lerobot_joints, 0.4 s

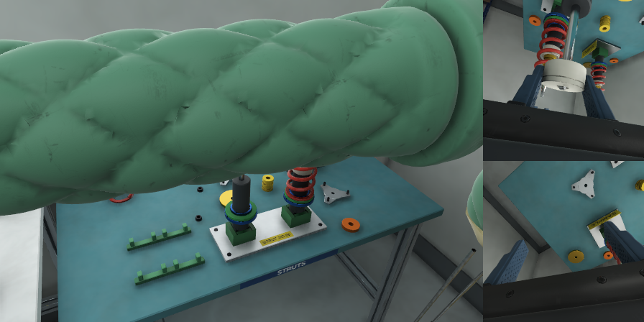R joints 91 40 -98 121 -93 84 -84, 627 -73 381, 0 0 -100, 25 97 0, 106. L joints 98 90 -119 127 116 -41 121, 543 373 328, 18 -68 -70, 97 26 0, 53. Torso joints 814. Camera -136 605 744, 79 -27 -55, -31 -95 2
{"right_j1.pos": 91.4, "right_j2.pos": 39.9, "right_j3.pos": -97.5, "right_j4.pos": 121.5, "right_j5.pos": -92.9, "right_j6.pos": 83.7, "right_j7.pos": -83.6, "right_grip.pos": 96, "left_j1.pos": 97.7, "left_j2.pos": 90.3, "left_j3.pos": -118.6, "left_j4.pos": 127.3, "left_j5.pos": 115.7, "left_j6.pos": -41.1, "left_j7.pos": 121.4, "left_grip.pos": 48, "t1.pos": 813.7}

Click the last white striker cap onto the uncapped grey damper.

{"right_j1.pos": 91.4, "right_j2.pos": 39.9, "right_j3.pos": -97.5, "right_j4.pos": 121.5, "right_j5.pos": -92.9, "right_j6.pos": 83.7, "right_j7.pos": -83.5, "right_grip.pos": 96, "left_j1.pos": 96.8, "left_j2.pos": 89.9, "left_j3.pos": -118.9, "left_j4.pos": 126.9, "left_j5.pos": 115.7, "left_j6.pos": -40.2, "left_j7.pos": 120.7, "left_grip.pos": 39, "t1.pos": 813.8}
